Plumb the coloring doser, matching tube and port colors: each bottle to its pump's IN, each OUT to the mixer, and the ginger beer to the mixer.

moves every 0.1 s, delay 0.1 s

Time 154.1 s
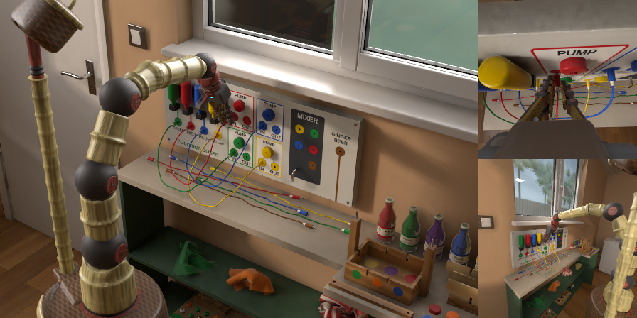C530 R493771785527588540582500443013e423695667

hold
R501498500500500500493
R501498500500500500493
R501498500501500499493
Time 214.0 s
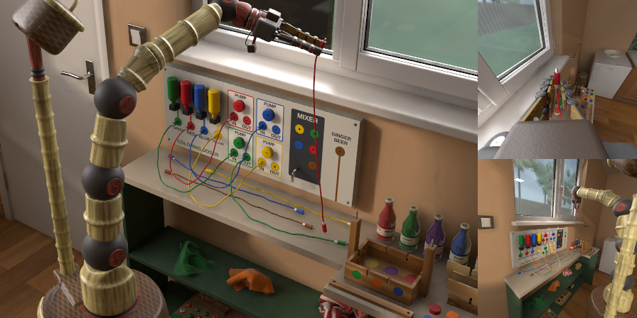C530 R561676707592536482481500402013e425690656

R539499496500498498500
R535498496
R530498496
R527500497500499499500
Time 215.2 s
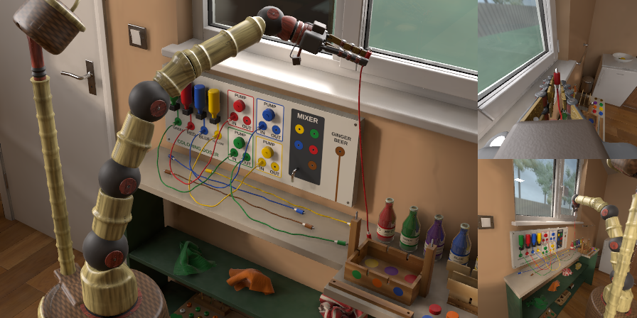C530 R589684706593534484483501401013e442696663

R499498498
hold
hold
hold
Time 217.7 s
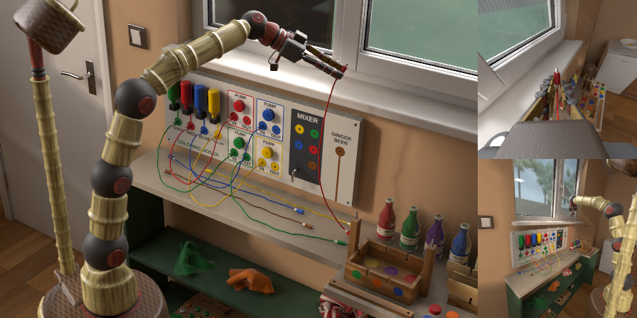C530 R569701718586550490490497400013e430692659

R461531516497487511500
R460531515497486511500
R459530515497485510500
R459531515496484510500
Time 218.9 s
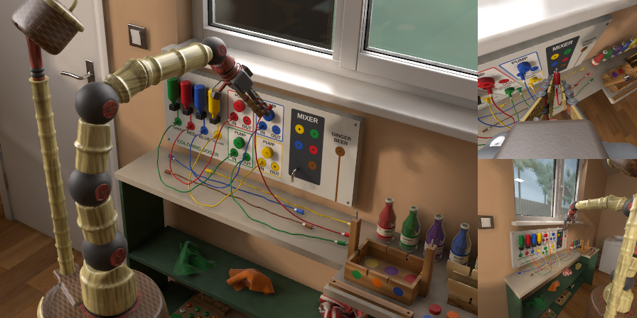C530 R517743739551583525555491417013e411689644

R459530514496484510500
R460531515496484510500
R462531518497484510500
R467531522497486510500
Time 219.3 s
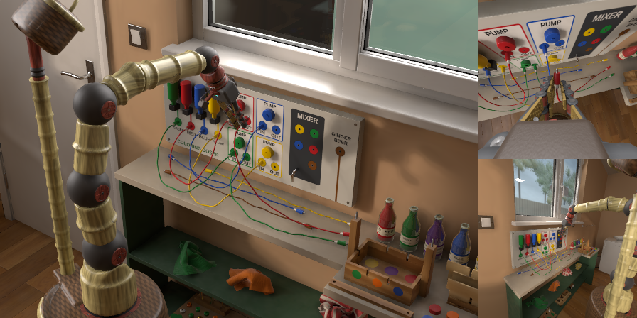C530 R499757746533590529574495433013e411689645

R483528531498490507500
R501525540499494504500
R513522541
R517518536
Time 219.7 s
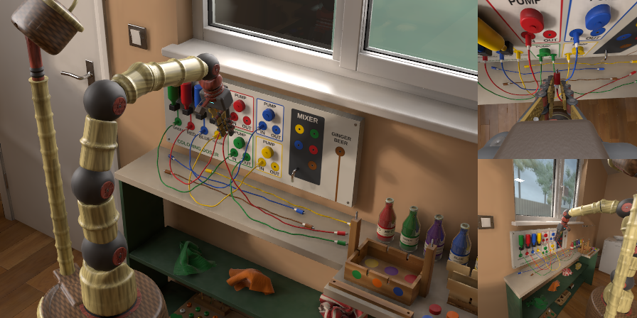C530 R494769761521593529582499443013e420692658

R514510526
R511505517
R506501508
hold
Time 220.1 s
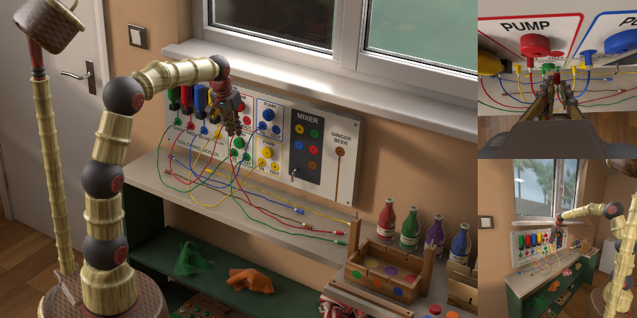C530 R500774772521593529582500443013e426694667

hold
hold
hold
hold
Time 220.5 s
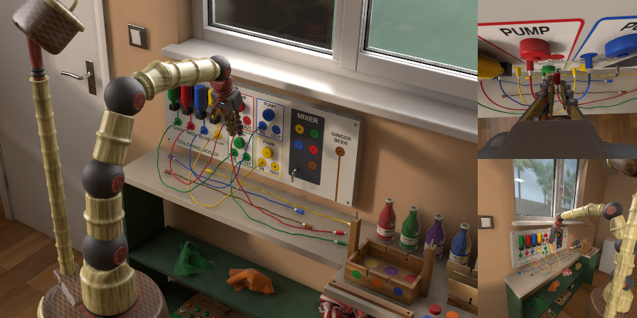C530 R500774772521593530582500443013e426694666

hold
R501498499
hold
R500498499
hold
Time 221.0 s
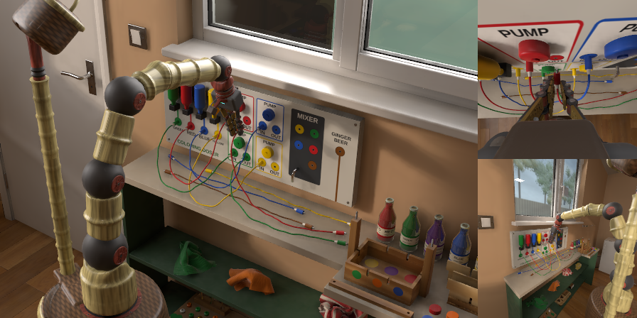C530 R500774772521593530582500443013e426694667

hold
R501498502500499501500
R503498506
R506498508
R505497508
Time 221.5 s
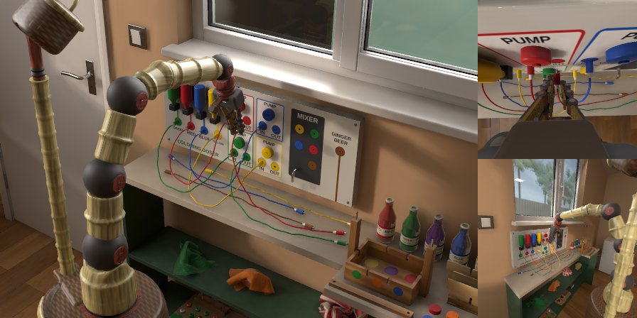C530 R502774775520593530583500444013e428695669

R504494506
R503495503
R503496502
R504495502501500499500
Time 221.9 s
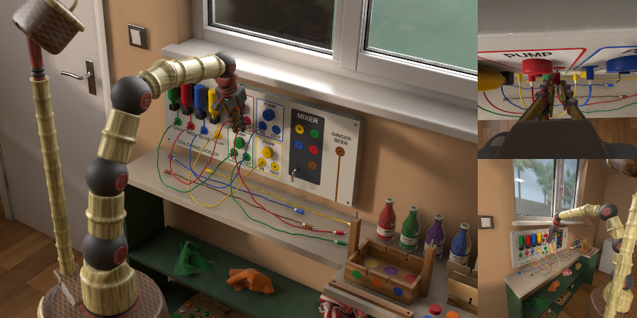C530 R503773777520594529583500444013e429696672

R502495501504500497500
R500492499509500494500
R499488498512500492500
R499487498512500491500
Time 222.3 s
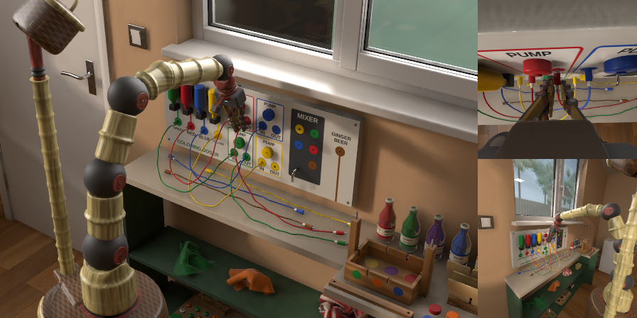C530 R503772777526589538583500444013e425694666

R500490500512500492500
R499493500510500494500
R500497499506500496500
R500500499
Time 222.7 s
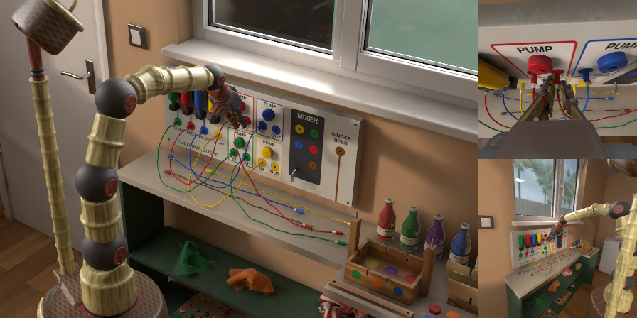C530 R503770777534580550582500443013e420692659

hold
hold
hold
hold
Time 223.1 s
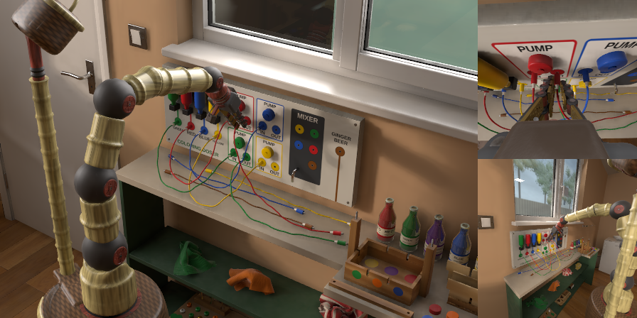C530 R503770777534580550582500443013e420692659

hold
hold
hold
R500500499500500501493
R500500499500500501493
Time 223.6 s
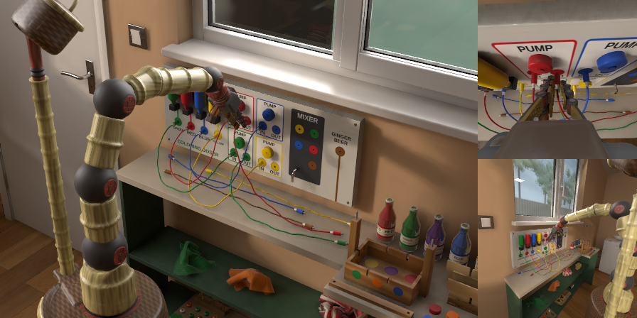C530 R503770777534580550583500443013e420692659

R500500499500500500493
hold
hold
hold
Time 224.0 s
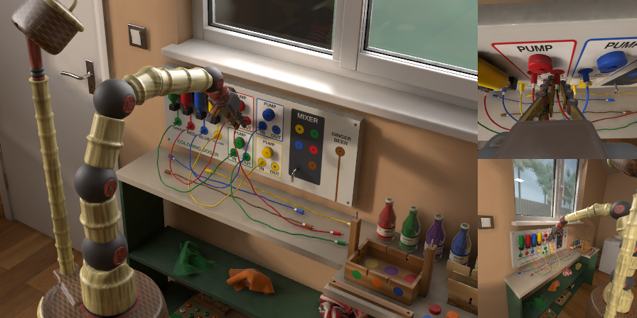C530 R503770777534580550583500444012e420692659

hold
hold
R500501500502500499500
R501501500506499497500e498497496
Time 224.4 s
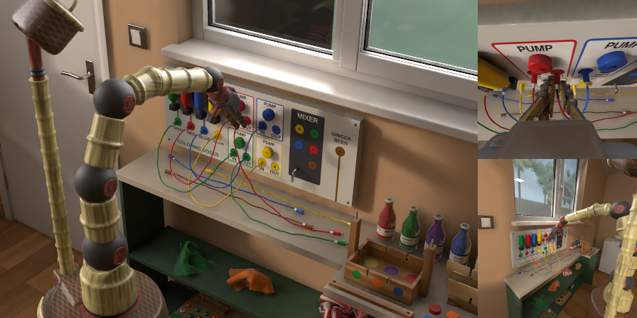C530 R503770777535579551583500444012e420692658

R501501500508498496500
R502500501504498496500
R503498503500500497500
R504498505499500498500
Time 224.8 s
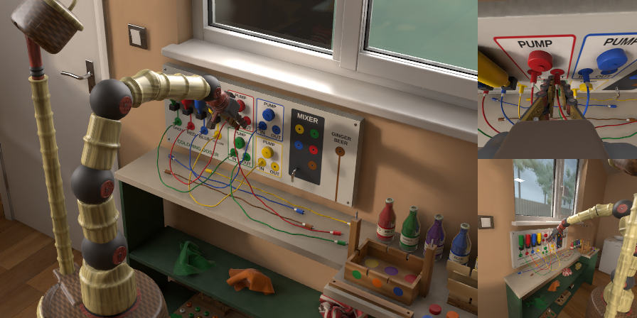C530 R503771777538574556584499445012e419692657

R505498507500500498500
R506499509501500497500
R507499510500500496500
R509499512500499495500
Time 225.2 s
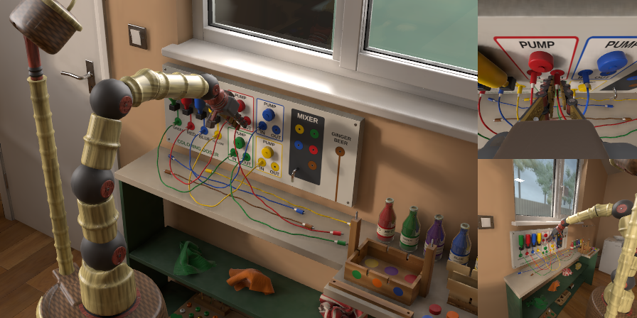C530 R504771777540574554583495445012e419692658

R509500513500499495500
R508500510500500495500
R506499508500500495500
R504499505
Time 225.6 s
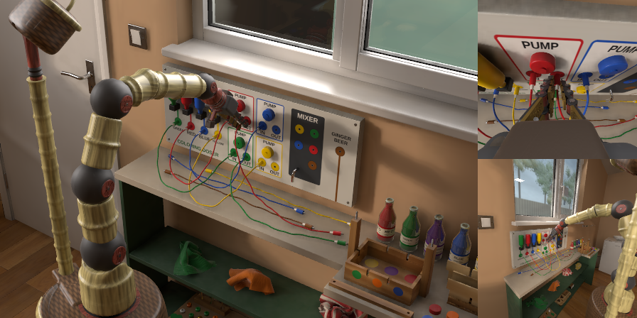C530 R504771778544573552583489445012e419692659

R502499501
R501499500
R500499499
hold
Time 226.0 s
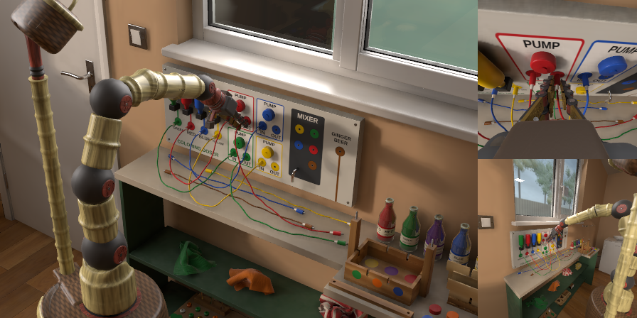C530 R504771778545572553583488445012e418692658

hold
R500499499501499499510
R500498499501499499507
R500498499500500500500
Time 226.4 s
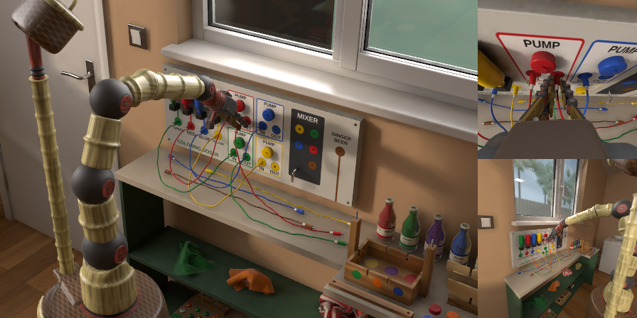C530 R504772778545571553583488446012e418692657

R500498499500500500500
hold
hold
hold
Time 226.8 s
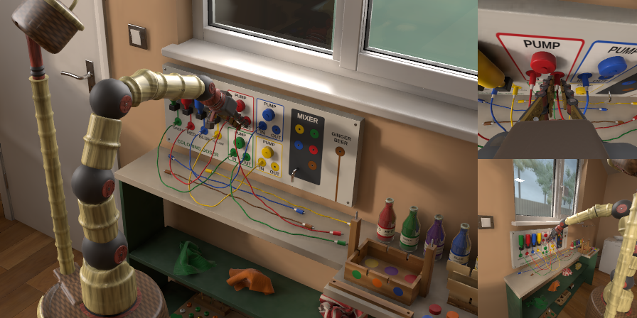C530 R504771778545572553583488446019e418692657

hold
R497497495
R492492488
R489486479500501500500
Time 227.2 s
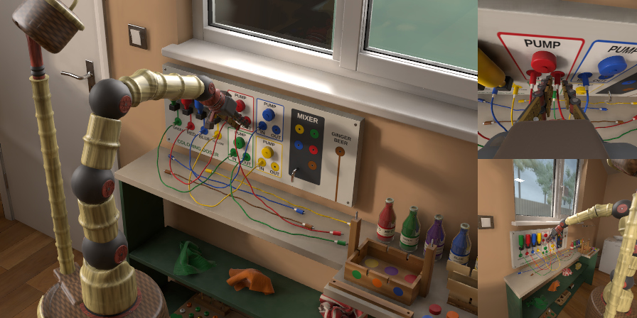C530 R503771777545572553583488446019e417691655

R489482468499503501500
R497484459497506503500
R514490457495511505500
R530498459494515507500
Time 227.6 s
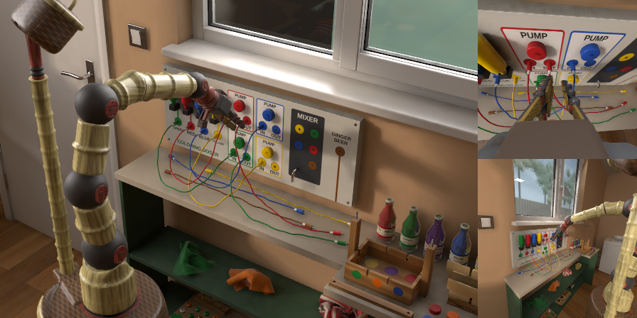C530 R502764761547575547578489439019e411690646

R541505464494516508500
R544510468495516508500
R543515470497516508500
R542520471498515508500
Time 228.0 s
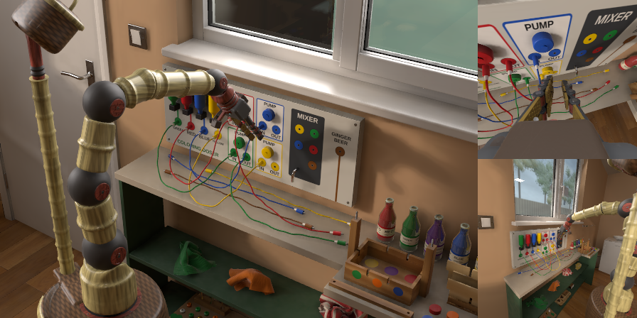C530 R520769747546583531563493423019e418690651

R542523472498515509500
R542523473498515509500
R541523473498515509500
R541523472498516508500
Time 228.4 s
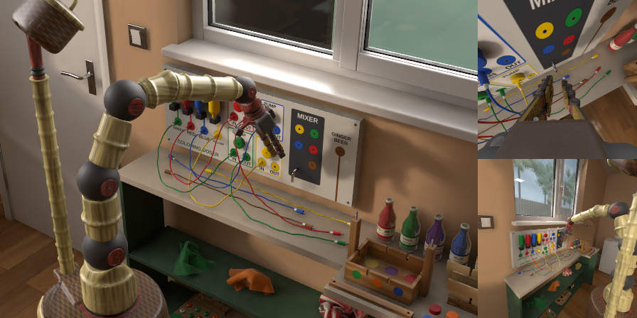C530 R538779736539590519546499411019e431693659

R541522472499515508500
R540522473499515508500
R540522473498515508500
R540522473498515508500
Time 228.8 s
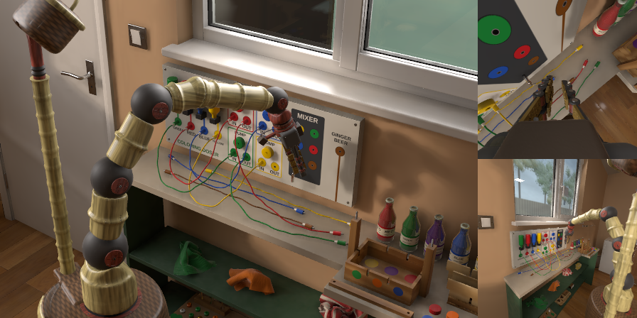C530 R556790725530595509524501403019e448700665

R541522473499515508500
R540522473499515509500
R540522473499515509500
R539523474499515508500
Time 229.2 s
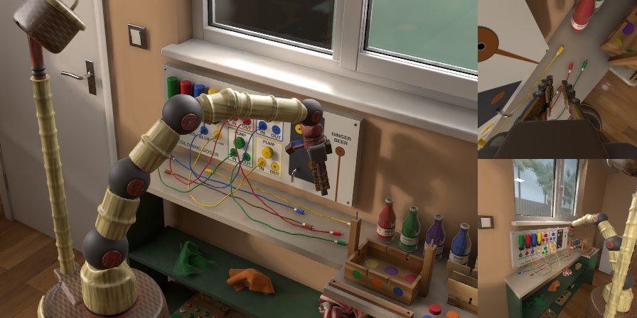C530 R574800714517598502502502400019e468711669

R537525475499515508500
R532528478499514508500
R523532484500514507500
R512532491501512506500
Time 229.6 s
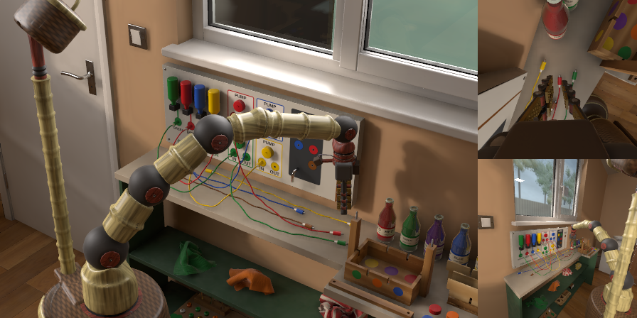C530 R588813705504600499480499402019e487727670

R503526497502509504500
R500517499501506502500
R499507500
hold
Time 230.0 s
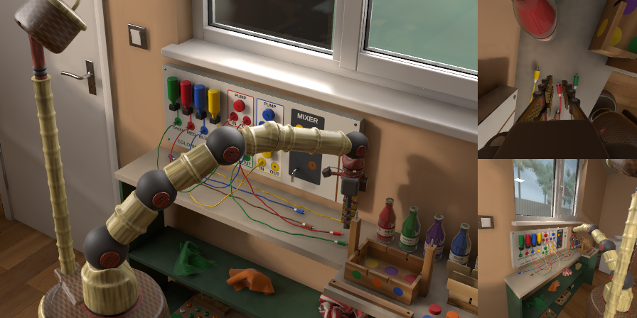C530 R589821704500600500470500404019e491733670

hold
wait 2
R498498500
R497498501
hold
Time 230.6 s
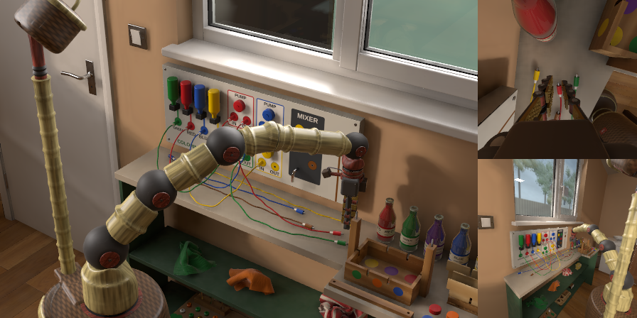C530 R589821704500600500471500404019e491732670

hold
hold
R491502500501498500500
R483505502501496500500
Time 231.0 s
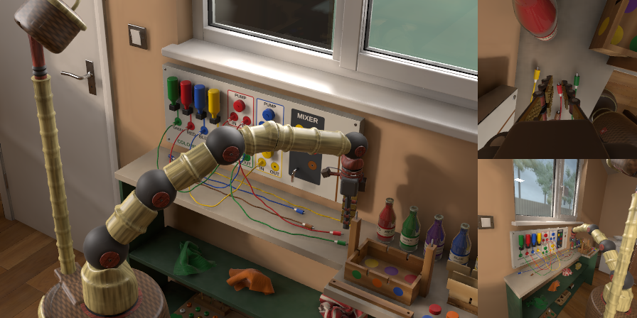C530 R589821704500600500471500404019e490731670

R477507503500495500500
R476509503500495500500
R481511503500496500500
R489512502500497500500
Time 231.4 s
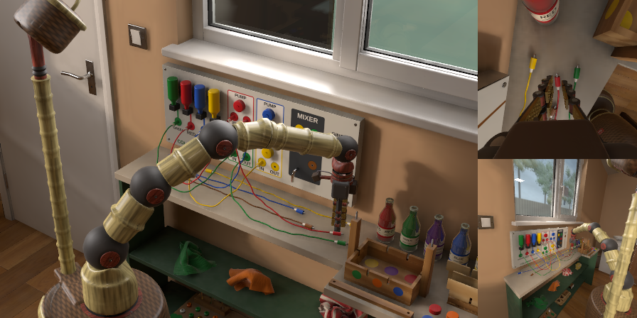C530 R579826705500600501478501402019e485726670

R495512501
R497512499
R499506499
hold
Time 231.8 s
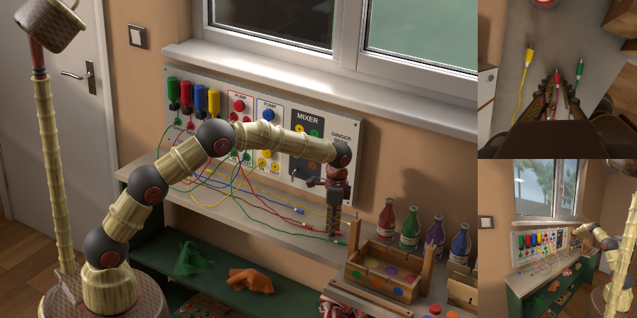C530 R578831706500600500480500402019e485727670

R499501499500500500492
hold
hold
hold
hold
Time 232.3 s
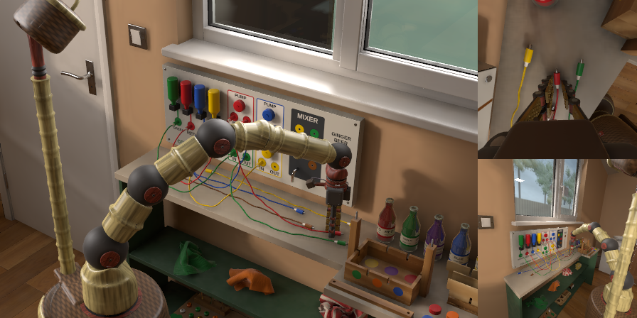C530 R578831706500600500480500402017e485727670

hold
hold
hold
R499489501
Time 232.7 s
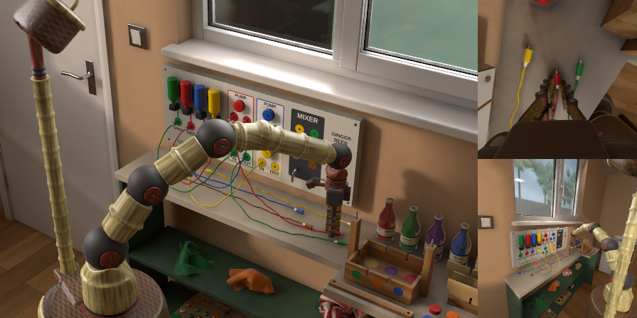C530 R578831706500600500480500402013e485727670

R499477501501499499500
R496462502501494497500
R490455502501490497500
R487456505501486495500
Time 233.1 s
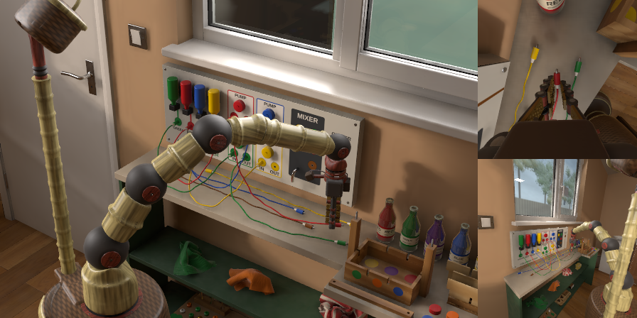C530 R576818707503600501488502401013e479720669

R486464506501483495500
R486469507501482495500
R486471507501482494500
R486471507501482494500
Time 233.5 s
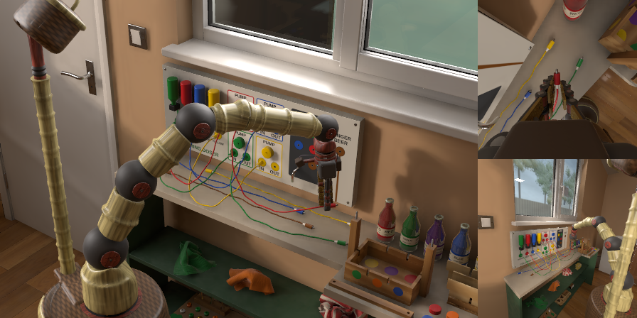C530 R570804710511599505514503401013e468711666

R485471506501482495500
R486472506501483495500
R486472507501483494500
R486472507502482494500
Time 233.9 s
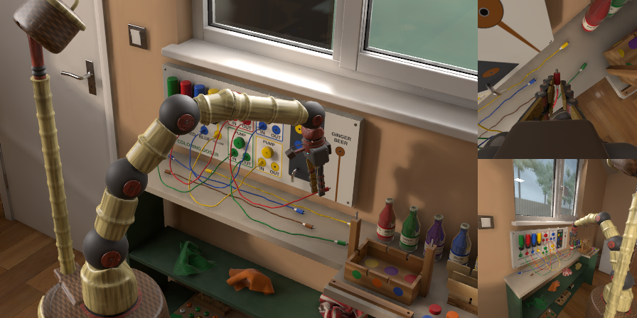C530 R564793713517598510540502408013e458704663

R485473508502482495500
R485476510502482495500
R484480513502482495500
R483485517503482496500
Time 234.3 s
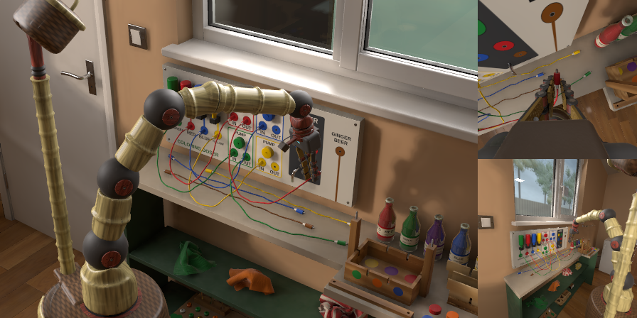C530 R558783717521596518563501423013e450699660

R483489521504483496500
R487493526504484496500
R492497529503486497500
R500502525502491499500
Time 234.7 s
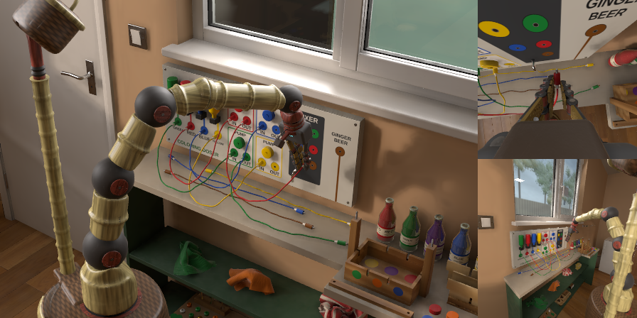C530 R553780728521594528580500440013e446698661

R506505518
R506503509501499500500
hold
hold
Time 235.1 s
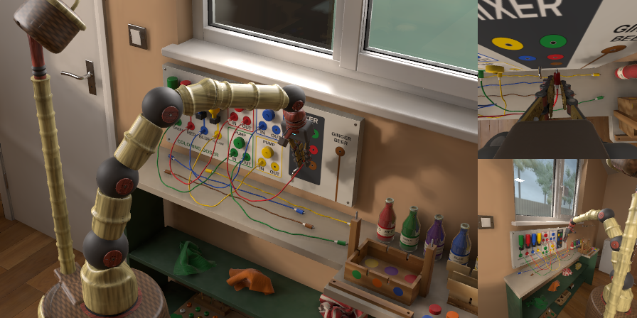C530 R555782734520594529582501443013e450700664

hold
hold
R500499499
R500499498
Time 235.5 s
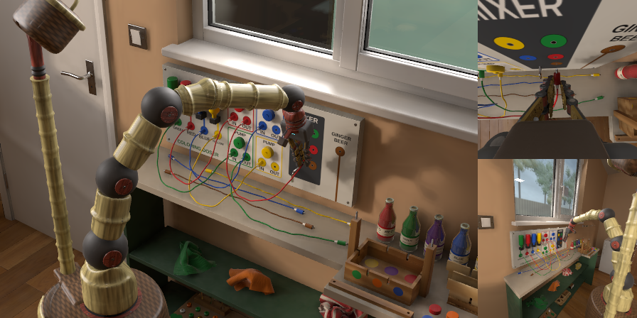C530 R555782734520593530582501443013e450700664

hold
R500498498
R500498499500500499500
hold
hold
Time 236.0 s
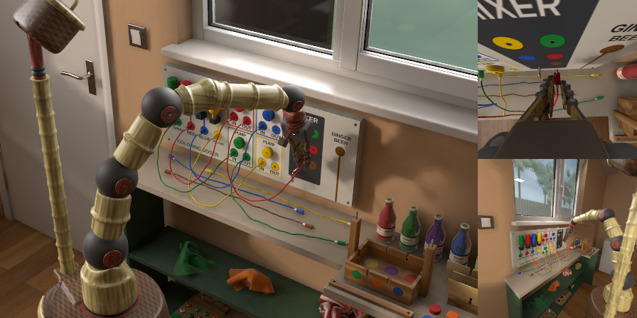C530 R555782734521593529582500443013e449700663

hold
R501498503
R503498508
R505497510
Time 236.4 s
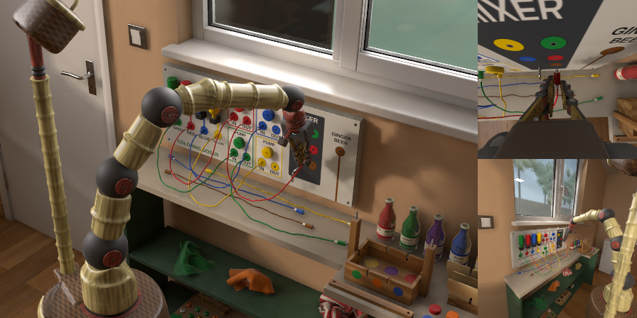C530 R555782735521593529582500443013e450701665

R505495509
R504495507501499500500
R502496504
R502496502
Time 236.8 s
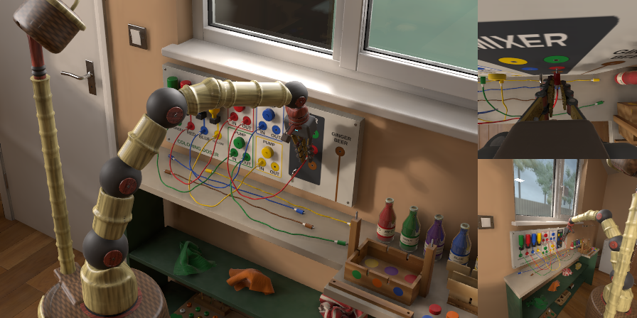C530 R557781739520593530582500443013e453702666

R503496502
R502495501502500499500
R500492500504500497500
R500489499506500495500
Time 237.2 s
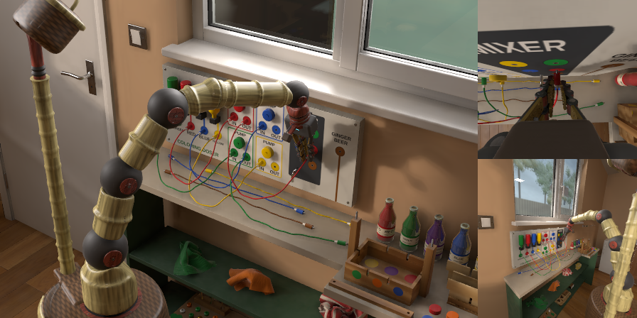C530 R558780739521592532583501444013e452702666

R500487499507501495500
R500490500506501496500
R500492500505500496500
R500496500
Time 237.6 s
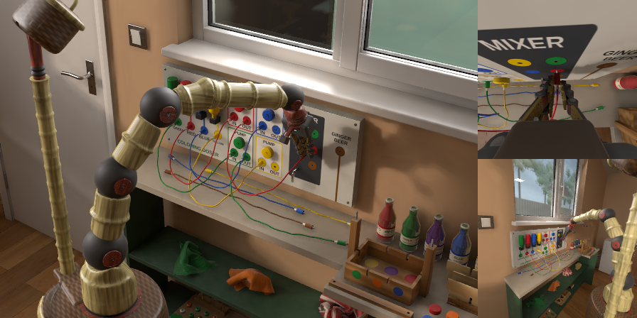C530 R558778739527588539582500443013e448700663

R501499500
R501500500
hold
hold
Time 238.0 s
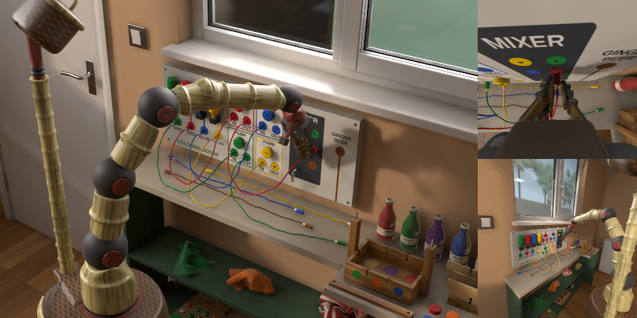C530 R558777739527588540582500443013e448699662

hold
hold
hold
hold
